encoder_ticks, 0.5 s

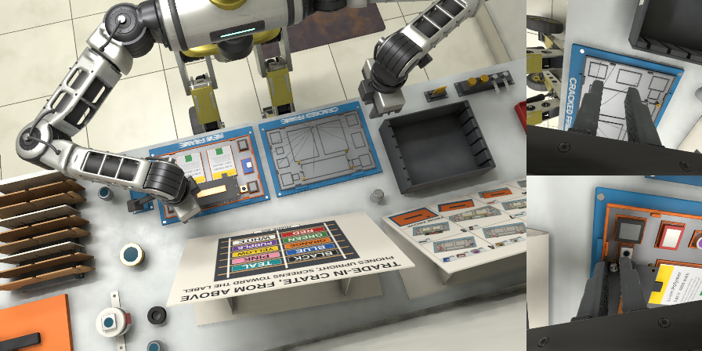R joints 78 51 -71 114 -93 101 -49, 402 -203 24, -1 2 -100, -94 -34 0, 13. L joints 123 69 -101 130 -69 98 -30, 310 255 111, 0 0 -100, 100 -1 0, 25. Torso joints 230. Base. Camera 668 -67 989, -29 5 -96, 25 97 -2
2932,2630,1243,3340,995,3200,1488,13,3446,2838,893,3526,1267,3160,1711,25,230,0,0,2048

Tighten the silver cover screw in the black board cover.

2931,2624,1233,3334,990,3202,790,13,3439,2841,888,3531,1257,3152,1711,25,235,0,0,2048
